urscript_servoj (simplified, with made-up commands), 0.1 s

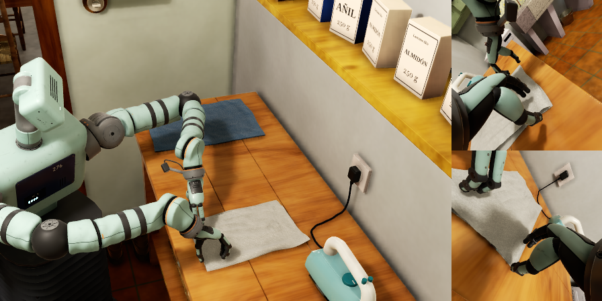R joints 110 12 -78 60 90 -61 32, 602 185 893, 19 -9 -98, 52 85 2, 46, tips 13 10 105, 17 68 105, 4 69 105. L joints 33 89 -12 131 99 -70 42, 460 268 893, 0 -1 -100, -85 52 -1, 46, tips 13 -10 104, 17 -69 105, 3 -69 105. Torso joints 146. Camera 1198 -520 1924, -50 63 -59, 76 64 4
right: servoj([1.9143, 0.2135, -1.3540, 1.0450, 1.5670, -1.0716, 0.5561])
right: rq_move(111)
right: set_thumb([0.013, 0.010, 0.105])
right: set_index([0.017, 0.068, 0.105])
right: set_middle([0.004, 0.069, 0.105])
left: servoj([0.5772, 1.5561, -0.2021, 2.2852, 1.7202, -1.2165, 0.7340])
left: rq_move(110)
left: set_thumb([0.013, -0.010, 0.104])
left: set_index([0.017, -0.069, 0.105])
left: set_middle([0.003, -0.069, 0.105])
set_torso([0.146])

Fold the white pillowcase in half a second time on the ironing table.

right: servoj([1.8826, 0.1995, -1.3543, 1.0200, 1.5511, -1.0403, 0.5060])
right: rq_move(110)
right: set_thumb([0.013, 0.011, 0.105])
right: set_index([0.018, 0.069, 0.106])
left: servoj([0.5665, 1.5248, -0.2356, 2.2968, 1.6435, -1.2120, 0.7749])
left: set_middle([0.003, -0.069, 0.106])
